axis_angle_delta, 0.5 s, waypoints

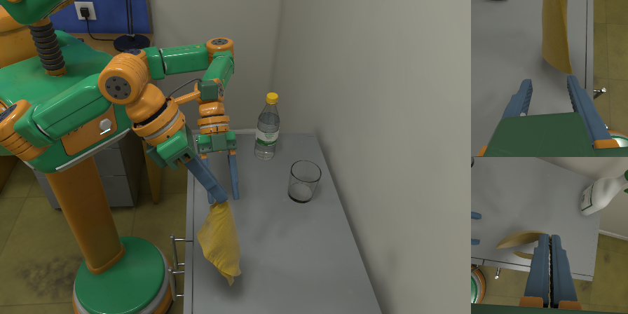R 518 9 305, 50 27 -83, 75 -61 25, 2. L 442 109 148, 56 -40 -72, -57 -82 1, 44. Camera 761 -264 738, -45 57 -69, 76 65 5

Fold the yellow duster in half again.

right position: 0.0 0.0 0.0; gripper: 0.3
left position: -0.1 -0.4 0.0; rotation: 0.05 0.17 0.98 1.5
